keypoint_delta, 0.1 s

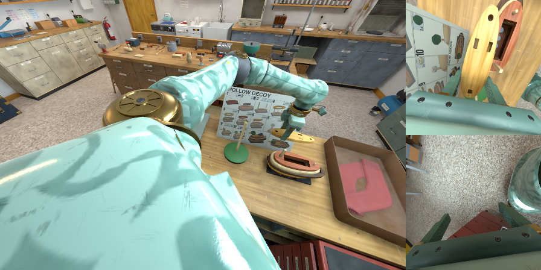R 105 746 -405, -25 89 -38, -25 32 91, 110. L 370 458 416, 0 100 0, -33 0 -94, 52. Base. Head 69 48. Camera 1482, 0 75 66, 100 0 0

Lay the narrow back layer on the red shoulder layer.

R501501498499500501499499501 L501499497503500511496500492 B499475500
